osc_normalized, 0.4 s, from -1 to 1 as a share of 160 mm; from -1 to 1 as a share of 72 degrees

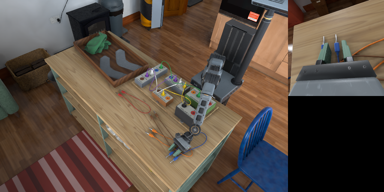R 772 251 22, 86 -8 -50, -10 -100 0, 33. Base. Camera 1293 562 1171, -45 -50 -74, -75 66 1

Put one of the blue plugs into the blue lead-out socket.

[-0.001, -0.002, 0.000, 0.000, 0.000, 0.000, 0.99, 0.000, 0.000, 0.000]
